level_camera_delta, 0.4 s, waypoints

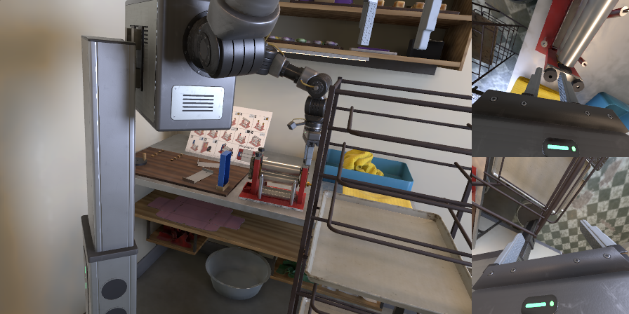R 268 -28 637, 0 100 0, 45 0 -89, 110. L 316 405 1256, 1 100 1, 5 -1 100, 33. Base. Camera 1423, 3 32 95, 99 -10 0

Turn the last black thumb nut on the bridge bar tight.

R500500500 L499501500499401500467 B500500500
